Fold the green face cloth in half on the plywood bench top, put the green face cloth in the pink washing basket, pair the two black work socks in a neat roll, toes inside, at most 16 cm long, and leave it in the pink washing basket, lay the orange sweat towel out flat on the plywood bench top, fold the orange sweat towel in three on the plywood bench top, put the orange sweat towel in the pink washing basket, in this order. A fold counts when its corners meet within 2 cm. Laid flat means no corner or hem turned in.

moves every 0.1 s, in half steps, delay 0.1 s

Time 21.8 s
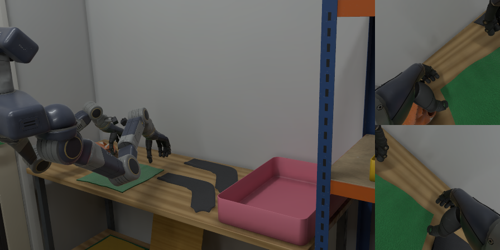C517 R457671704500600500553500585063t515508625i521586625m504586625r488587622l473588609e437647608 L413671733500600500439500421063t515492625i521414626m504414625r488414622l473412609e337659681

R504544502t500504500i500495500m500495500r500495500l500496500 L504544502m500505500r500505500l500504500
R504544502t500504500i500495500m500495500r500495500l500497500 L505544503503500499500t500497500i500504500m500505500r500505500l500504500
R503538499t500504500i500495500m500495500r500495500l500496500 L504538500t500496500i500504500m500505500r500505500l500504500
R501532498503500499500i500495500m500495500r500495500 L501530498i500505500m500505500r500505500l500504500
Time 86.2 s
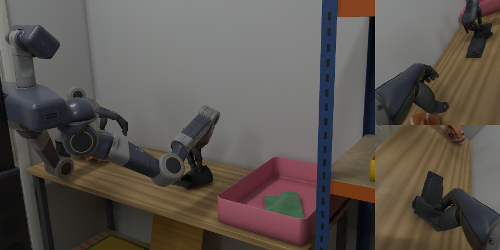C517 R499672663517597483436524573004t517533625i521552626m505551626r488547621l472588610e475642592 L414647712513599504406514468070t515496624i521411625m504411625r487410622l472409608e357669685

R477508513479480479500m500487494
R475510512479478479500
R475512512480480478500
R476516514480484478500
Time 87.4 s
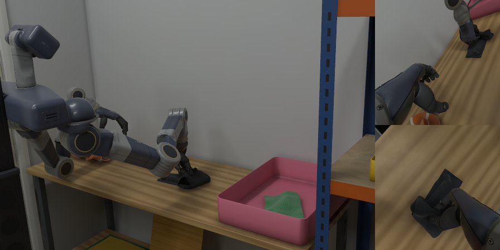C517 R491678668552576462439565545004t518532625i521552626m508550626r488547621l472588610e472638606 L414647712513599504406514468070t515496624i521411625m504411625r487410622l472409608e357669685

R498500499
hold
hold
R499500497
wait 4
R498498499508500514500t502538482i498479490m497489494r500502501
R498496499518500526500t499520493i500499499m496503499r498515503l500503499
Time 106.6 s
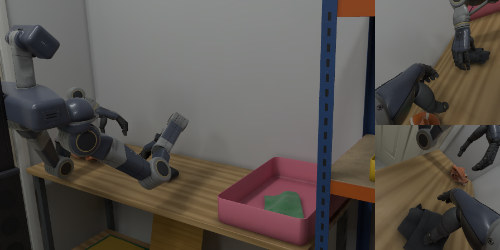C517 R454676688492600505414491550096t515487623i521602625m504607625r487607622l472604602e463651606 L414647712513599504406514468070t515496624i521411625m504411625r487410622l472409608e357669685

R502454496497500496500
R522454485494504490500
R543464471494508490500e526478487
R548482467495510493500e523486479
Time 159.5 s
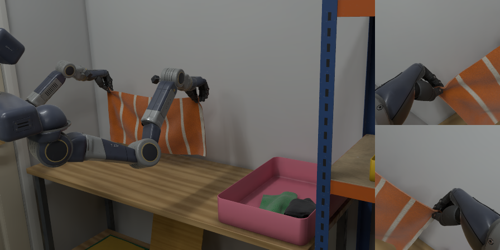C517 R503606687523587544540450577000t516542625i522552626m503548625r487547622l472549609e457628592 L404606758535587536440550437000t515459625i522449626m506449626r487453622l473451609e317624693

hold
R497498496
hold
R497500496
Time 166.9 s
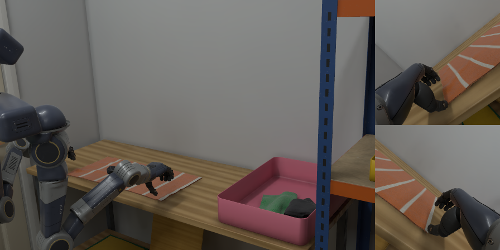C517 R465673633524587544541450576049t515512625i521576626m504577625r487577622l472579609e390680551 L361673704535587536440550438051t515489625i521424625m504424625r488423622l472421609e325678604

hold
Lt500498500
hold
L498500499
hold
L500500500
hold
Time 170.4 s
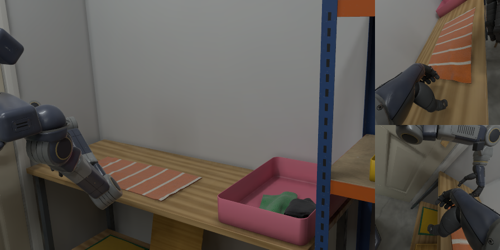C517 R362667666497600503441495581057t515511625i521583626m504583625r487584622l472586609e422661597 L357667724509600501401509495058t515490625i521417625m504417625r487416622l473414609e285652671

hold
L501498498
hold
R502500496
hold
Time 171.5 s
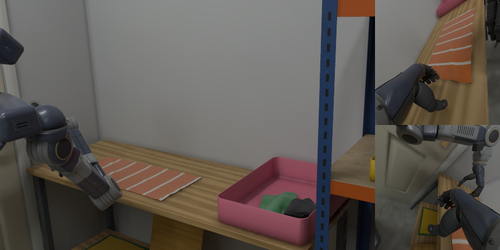C517 R362667665496600504441495581057t515511625i521583626m504583625r487584622l472586609e422662596 L357667724509600501401509495058t515490625i521417625m504417625r487416622l473414609e285652671

Le534524496
Le531520497
hold
hold
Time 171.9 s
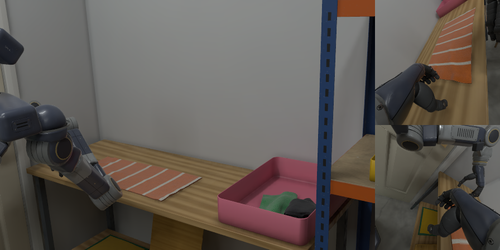C517 R362667665496600504441495581057t515511625i521583626m504583625r487584622l472586609e422662596 L357667724509600501401509495058t515490625i521417625m504417625r487416622l473414609e291656670

hold
B503500498
B513501493
L503500499 B527503485
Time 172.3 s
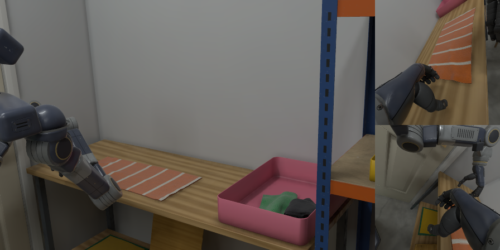C517 R362666665497600504441495581057t515511625i521583626m504583625r487584622l472586609e422662596 L357667724509600501401509495058t515490625i521417625m504417625r487416622l473414609e292656670

B539504478
B546504475
B547505474
B544504475
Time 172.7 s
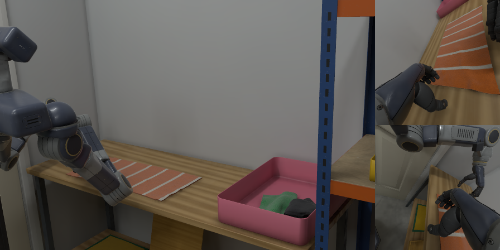C517 R376667677497600504446495584057t515511625i521583626m504583625r487584622l472586609e432662604 L375667736509600500400509501058t515490625i521417625m504417625r487416622l473414609e306656686

B536503479
B525502486
B511502494
hold
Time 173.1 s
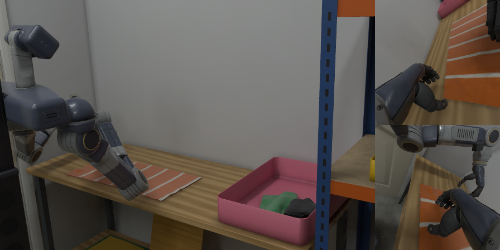C517 R393667688497600504452495587057t515511625i521583626m504583625r487584622l472586609e443662612 L395667747508600499401509507058t515490625i521417625m504417625r487416622l473414609e322656701

L494496494
hold
hold
hold
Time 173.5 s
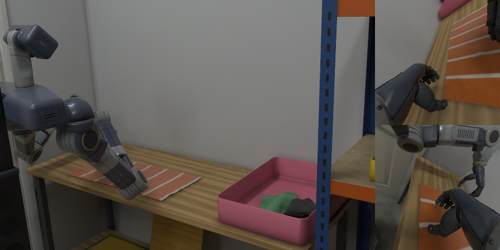C517 R392666688497600504451495587057t515511625i521583626m504583625r487584622l472586609e443662612 L394666747509600500401509507058t515490625i521417625m504417625r487416622l473414609e322656702

hold
hold
hold
hold
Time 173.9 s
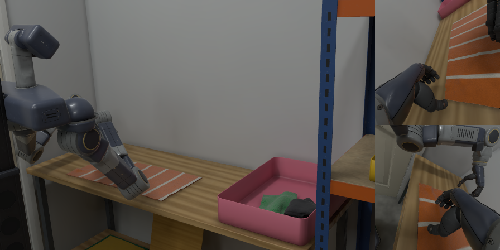C517 R392667688497600504452495587057t515511625i521583626m504583625r487584622l472586609e443662612 L395667748509600500401509507058t515490625i521417625m504417625r487416622l473414609e323656702

R484504509500492500500 L501502498500510500500
R465508522498482499500 L501506498500520500500
R450510532499476497500 L499510497500528500500
R445510538499474497500 L499510497500532500500
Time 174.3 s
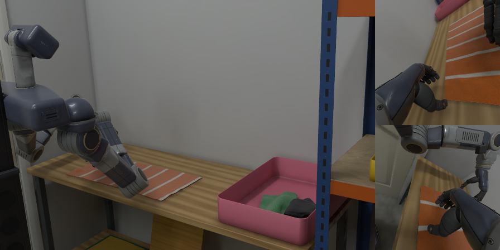C517 R389668691497600503446496584057t515511625i521583626m504583625r487584622l472586609e443660615 L395668747509600499401509515058t515490625i521417625m504417625r487416622l473414609e323655703

R442512539499472497500 L499510497500532500500
R443512537498472499500 L500512496500532500500
R443512537498472499500 L500512496500532500500
R444512535499472497500 L502510496500532500500
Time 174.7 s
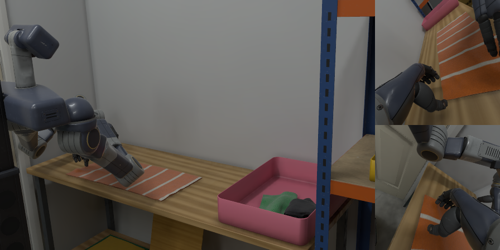C517 R376671700499600501430499571057t515511625i521583626m504583625r487584622l472586609e437653626 L394671747508600497408509538058t515490625i521417625m504417625r487416622l473414609e326652706

R454510529501478498500 L501508498500526500500
R466506520500484500500 L499506497500520500500
R483502511
R495498502502498501500
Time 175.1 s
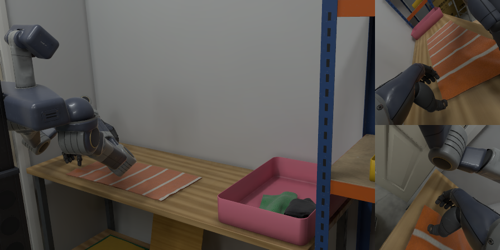C517 R366673707500600499419501558057t515511625i521583626m504583625r487584622l472586609e430647634 L394673747508600495417509556058t515490625i521417625m504417625r487416622l473414609e329649710

hold
hold
hold
hold
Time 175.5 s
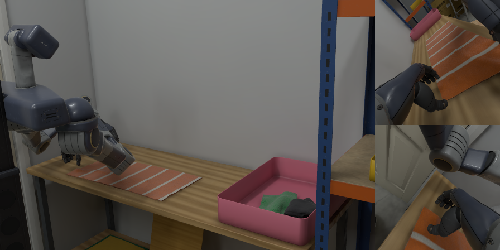C517 R366673707500600500418500557057t515511625i521583626m504583625r487584622l472586609e429647634 L394673747507600495418509556058t515490625i521417625m504417625r487416622l473414609e329648710

hold
L502498496502502501500
hold
L500498496500500500500
hold
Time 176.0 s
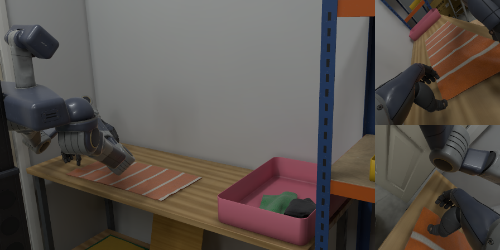C517 R366673707500600500418500557057t515511625i521583626m504583625r487584622l472586609e429647634 L395673747507600495418508557058t515490625i521417625m504417625r487416622l473414609e329648710

hold
R499512497500498500500t500506500i500495500m500495500r500495500l500494500 L499512497t500495500i500505500m500505500r500505500l500506500
R499526497 L499526497
R496534498t500506500m500495500r500495500l500495500 L499532497t500495500i500505500m500505500r500505500l500505500
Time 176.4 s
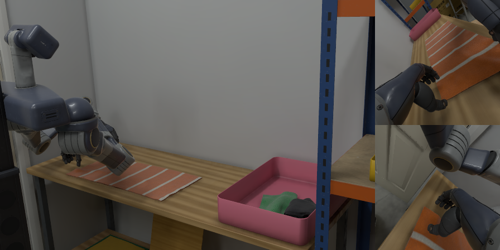C517 R366675707500600500418500557053t515513625i521581626m504581625r487582622l472582609e429647634 L394675747507600495418509557054t515488625i521419625m504419625r487419622l473418609e329649710

R498534499t500505500i500495500m500495500r500495500l500495500 L498532499t500496500i500505500m500505500r500505500l500505500
R499530497i500495500m500495500r500495500l500494500 L498530499t500496500i500505500m500505500r500505500l500506500
R499526497t500504500i500494500m500495500r500495500 L499524497t500496500i500505500m500505500r500505500e496502498
R499518497t500504500i500494500m500495500r500495500l500494500 L501516498t500496500i500505500m500505500r500505500l500505500
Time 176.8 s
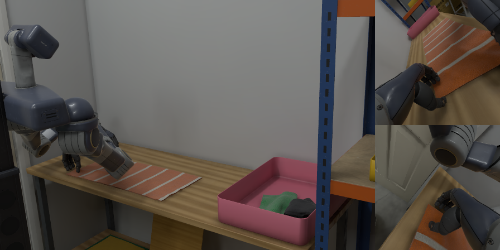C517 R365682707500600500418500557041t515519625i521575626m504575625r487575622l472575609e429650632 L394682747507600495418509557042t515483625i521426625m504426625r488425622l473425609e329651708

R499510497t500504500i500494500m500495500r500495500l500495500 L501510498t500495500i500504500m500505500r500505500l500505500
R499504497t500505500i500494500m500495500r500495500l500494500 Li500504500m500505500r500505500l500505500
Rt500506500i500494500m500495500r500495500l501495500 Lt500495500i500504500m500505500r500505500l500505500
Rt501507499i500494499m500495500r500495500l501495500 Lt500494500i500504500m500505500r500505500l500505500
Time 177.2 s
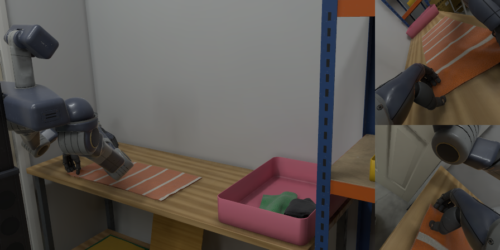C517 R365684707500600500418500557032t514521625i521568626m504569625r487569622l472569609e428650631 L394683747507600495418508557035t515481625i521431625m504431625r488431622l473430609e329651708

Rt501507499i500494499m500495500r500495500l500495500 Lt500493500i500504500m500505500r500505500l500505500
Rt500507499i500495500m500495500r500495500l500495500 Lt500492499i500505500m500505500r500505500l500505500
Rm500495500r500495500l500495500 Lt500492499i500505500m500505500r500505500l500505500
Rt500505500i500496500m500495500r500495500l500495500 Lt500492499i500505500m500506500r500505500l500505500
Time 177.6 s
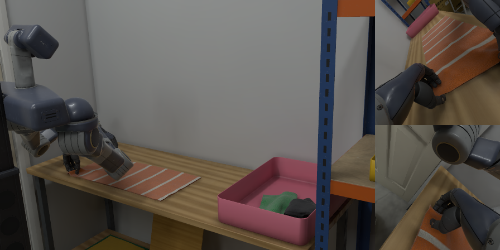C517 R365684707500600500418500557021t515526624i521561625m504563625r487563622l472563609e428650632 L394684747507600495418508557025t515477625i521436625m504437626r488437622l472436609e329651708

Rt500505500i500495500m500495500r500495500l500495500 Lt500494500i500505500m500506500r500505500l500505500
Rt500506500i500495500m500495500r500495500l500495500 Lt500495500i500505500m500506500r500505500l500505500
Rt500507500i500495500m500495500r500495500l500495500 Lt500495500i500505500m500506500r500505500l500505500
Rt500507500i500495500m500495500r500495500l500495500 Lt500494500i500505500m500506500r500505500l500505500
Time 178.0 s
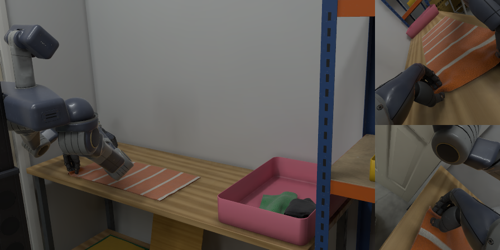C517 R365684707500600500418500557012t514529625i521556626m504557625r487557622l472557609e428650632 L395684747507600495418509557013t515470625i521442626m504443626r488443622l472443609e329651708

Rt501507500i500495500m500495500r500495500l500495500 Lt500494500i500506500m500506500r500505500l500505500
Rt501504499i500494499m500495500r500494500l500495500 Lt500494500i500506500m500506500r500505500l500505500
Ri500493498m500494500r500494500 Lt500493499i500506499m500506499r500505500l500505500
Rt501506499i500496499m500496500r500495500 Lt500492499i500507498m500501499r500505500
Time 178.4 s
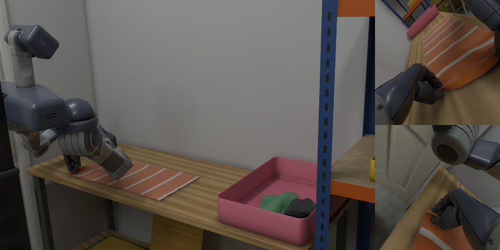C517 R365684707500600500418500557006t515531625i521552626m504552626r487551622l472551609e428650632 L395683747508600495418509557004t515467625i521447626m504449626r487449622l472449609e329651708

Rt502520494i499491496m500497497 Lt500489497m501504498
Rt504534487i498485493m501494495 Lt502475491i499513495m501508496
Rt506544478i497479489m501490493 Lt504463482i498520491m501512494
Rt505540480 Lt505460479i498522489m501513493
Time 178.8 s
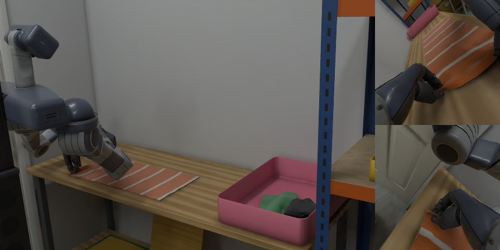C517 R365684707500600500418500557001t515535625i521551626m504551625r487547622l472549609e428650632 L395684747508600495418509557002t515465625i521448626m504449626r487453622l472451609e329651708

Rm500489494 Lt505460479i498522489
Lt505460479
Ri497478489
Ri497477489m502489494
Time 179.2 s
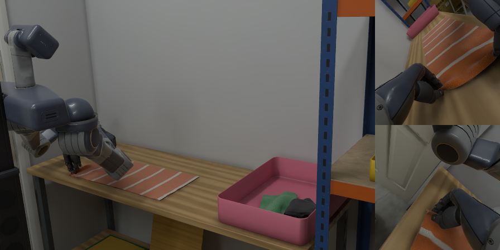C517 R365684707500600500418500557000t515536625i522551626m503551625r487547622l472549609e428650632 L395684747508600495418509557000t515464625i521448626m503449626r487453622l472451609e329651708

hold
Rt505539480
hold
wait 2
R508480493502500501500 L506480494503500506500
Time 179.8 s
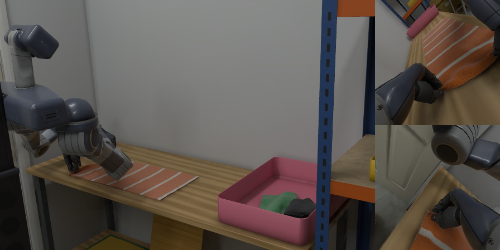C517 R365684707500600500418500557000t515536625i521551626m503551625r487547622l472549609e428650632 L395684747508600495418509557000t515464625i521448626m503449626r487453622l472451609e329651708

R516454488503500504500e522494498 L513452489508500511500
R523426483505500507500e530490499 L524426481510500515500
R530412475505500507500e534490496 L532412474511500517500
R543412467508500511500m502489494 L543410467513500518500
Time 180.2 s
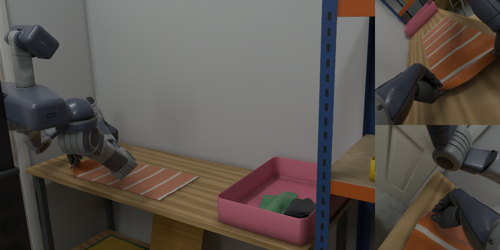C517 R369672705496600503418495557000t515536625i521551626m503551625r487547622l472549609e432650631 L398672745499600501418499557000t515464625i521449626m503449626r487453622l472451609e330648710

R553420461508500514500 L555418462514500517500
R564430455510500515500m501488494 L563430457512500516500e542442532
R570438452509500516500 L569438454511500517500e544432531
R576454446509500516500 L576452448511500517500e561440522
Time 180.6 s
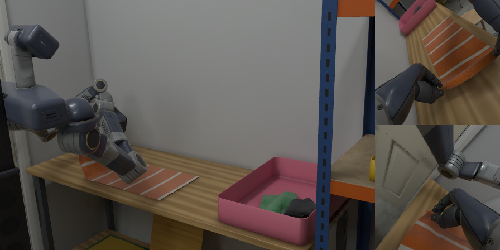C517 R381656697486598511419482556000t516537625i522551626m505551626r487547622l472549609e441652625 L410656737486598510419483556000t515464625i521449626m503449626r487453622l472451609e338638717

R582472442511498517500 L583470445511500517500e577454510
R585496442513498518500 L584496443513500518500e582466500
R585518442512500520500 L584516443514500519500
R579536443512500520500 L581534444514500517500
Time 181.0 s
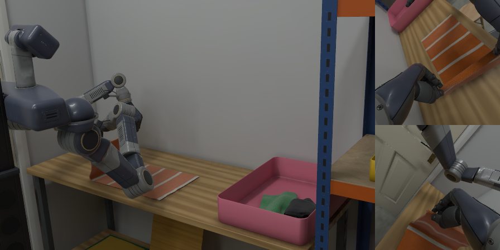C517 R398651685473594520422466553000t516537625i521551626m503550625r487547622l472549609e448660611 L427651726472594519423466554000t515464625i521449626m503449626r487453622l472451609e353627720

R576548446513498518500 L577546447514500517500
R571560450511498517500 L570558452514500517500i498522489
R565568453509500516500 L564566458512500516500
R553578463508500514500 L553576465509500512500
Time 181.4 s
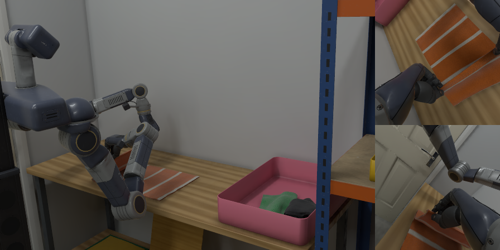C517 R414662675460587528428451549000t516537625i522551626m503550626r487547622l472549609e442672591 L443662716459587528428451549000t516464625i521449626m503449626r487453622l472451609e372625714

R539580471506500510500 L541580472507500508500e546514466
R525568480503500506500 L527568480506502506500e535510474
R517550486503500504500i497476488 L516548488504502505500
R508526493 L508524493
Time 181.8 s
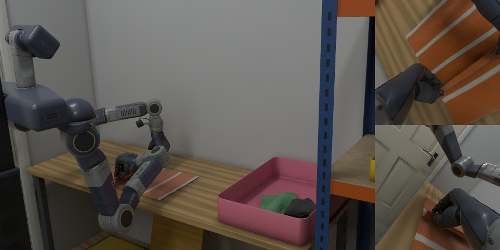C517 R422678669453582533432443547000t516537625i522552626m503550626r487547622l472549609e433678581 L451678710453582532433443547000t516464625i522449626m503449626r487453622l472451609e383627707

R502508496
R499500497500500500500 L498498499501500498500
hold
hold
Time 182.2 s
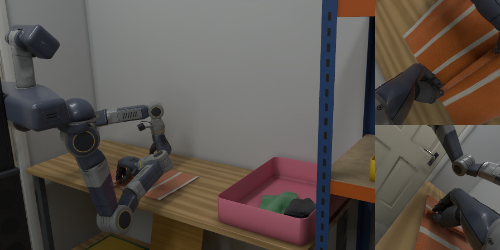C517 R423680668453582533433442546000t516538625i521552626m503551626r487547622l472549609e431678580 L452680710453582533433443547000t516464625i522449626m503449626r487453622l472451609e384628705

R502496496 L506494494
R507494495 L514492487
R511498492 L518496485
R510502494 L516504488
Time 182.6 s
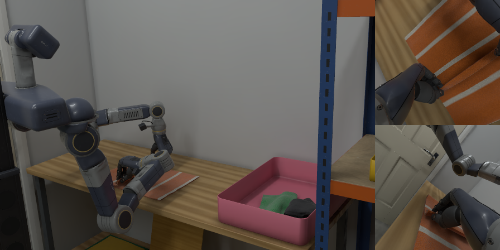C517 R424679668453582533433443546000t516538625i521552626m503551626r487547622l472549609e432678580 L454679708453582533433443547000t516464625i522449626m503449626r487453622l472451609e386627704

R505502496 L509504491
hold
R498500499
hold
hold
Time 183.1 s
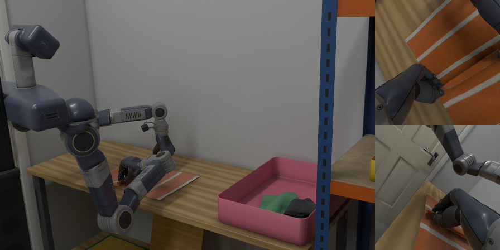C517 R425680667453582533433442547000t516538625i521552626m503550626r487547622l472549609e432678580 L456680707453582533433443547000t516464625i522449626m503449626r487453622l472451609e388627702

hold
hold
hold
R497500501
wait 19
R496498498492500489500t504536481i497477489m502489494r500501500 L496498500492500489500t504462480i497521490m502512494r500499500l500499500
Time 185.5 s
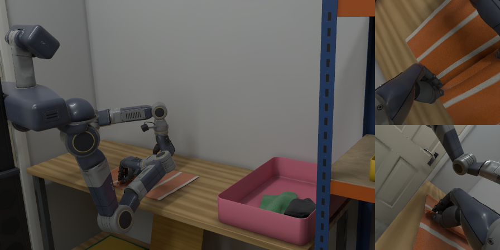C517 R425680668453582533433442547000t516538625i521552626m503550626r487547622l472549609e432678580 L456680707453582533433443547000t516464625i522449626m503449626r487453622l472451609e388627703

R496496500484500475500t502521491i499491496m501501498r499509501l497509502 L495498502485500478500t502477489i499507496m501500498r499491501l498491502
R491496504481500472500t500493499i500514500m501518500r498526502l498525502 L491498504480500473500t500505499i500484501m501485501r498474502l498474502
R490496506480500473500t499474500i500531500m500530501r499534501l500533500 L490498506481500472500t499525500i500472500m500466501r498466501l500467500
R491498504480500473500t499469500i499526499m501525500r500523499l502526498 L490498506481500472500t499530500i499469499m501471499r500476500
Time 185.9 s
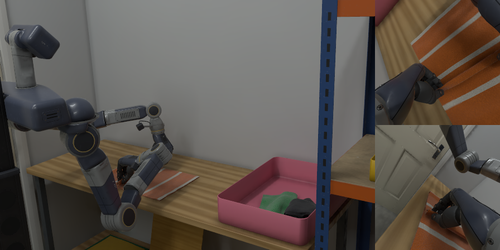C517 R425680668465590525426457551001t516539624i522555626m504555625r486556623l469558611e435677582 L456680707464590525426457552003t516463624i522446626m504444626r486444623l470442611e381631706

R491498504483500472500i499521498m500516499r502509498 L488498505480500473500t499524500m500482498r502490498l502487498
R488498505483500472500t500491500i499507499m500508499r502506498l502506499 L488500505480500473500t500509499i499492499r502494498l502494499
R488498505481500472500m500504500r501505499 L488500505480500473500t500501500i500499500e452534503
R488500505482500474500 L490500506482498474500
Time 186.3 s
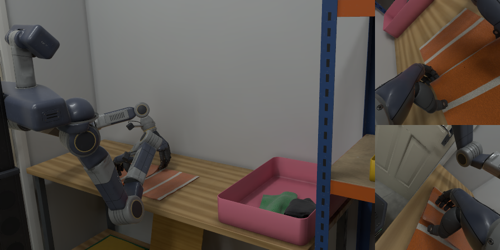C517 R423680669484598511419481556058t515509624i521583625m504581625r487579622l472585609e441674587 L454680708484598511420481556060t515491624i521416625m504417625r487420622l472416610e369640709

R491500504485500478500t500501500 L491500504485498478500
R497500501492500486500 L496500500492500486500
R503500495497500496500 L503500495
R514500487 L515500485
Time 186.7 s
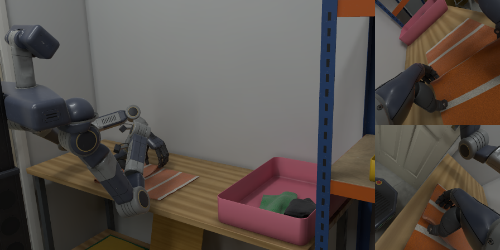C517 R422680669500600500418500557058t515510625i521584626m504583625r488584621l473586609e445670593 L453680709500600500418500557059t515490624i521417625m504417625r488416621l473414609e361646708

R528500479 L528500479
R541500470 L541498470
R551498462e510502474 L551498462
R555496457 L555494457
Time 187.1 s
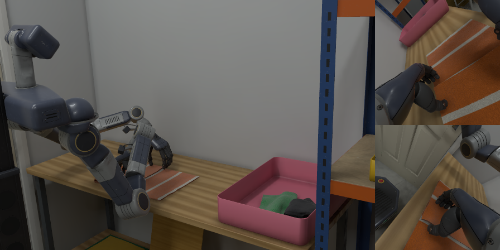C517 R428681665500600500418500557058t515510624i521584626m504583625r488584621l473586609e445671590 L459680705500600500418500557059t515490624i521417625m504417625r488416621l473414609e366645707

R558492457 L557490458
R556480460 L556480460
R552472464e538482480 L551472462e549466486
R543478467500500500500e543478471 L542478466
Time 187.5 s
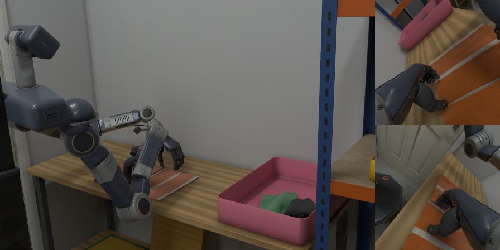C517 R441678656500600500418499557058t515510624i521584626m504583625r488584621l473586609e447671585 L472678696500600500418500557059t515490624i521417625m504417625r488416621l473414609e377641704

R539488467501500503500e533484466 L537488470
R546492462503500504500e528484461 L543490464
R557492454503500506500e532480451 L551488457
R562490450503500506500e534476446 L553490454
